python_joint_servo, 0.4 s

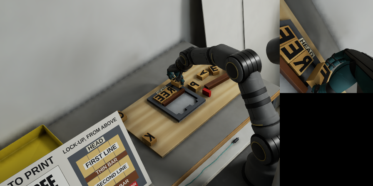R joints 16 33 2 89 -6 23 -14, 593 -133 68, -6 -21 -98, 100 1 -6, 45, tips 13 10 104, 18 67 105, 3 68 105. Torso joints 521. Base. Camera -239 719 1082, 59 -45 -67, -67 -74 -9
arm.servo_j([0.271, 0.570, 0.039, 1.554, -0.103, 0.404, -0.252])
arm.gripper.move(0.045)
arm.move_thumb(0.013, 0.010, 0.104)
arm.move_index(0.018, 0.067, 0.105)
arm.move_middle(0.003, 0.068, 0.105)
torso.move(0.521)
base.move(0.000, 0.000, 0.000)

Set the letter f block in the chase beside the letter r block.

arm.servo_j([0.232, 0.570, 0.013, 1.560, -0.119, 0.401, -0.208])
arm.gripper.move(0.030)
arm.move_thumb(0.014, 0.024, 0.102)
arm.move_index(0.017, 0.057, 0.104)
arm.move_middle(0.003, 0.062, 0.104)
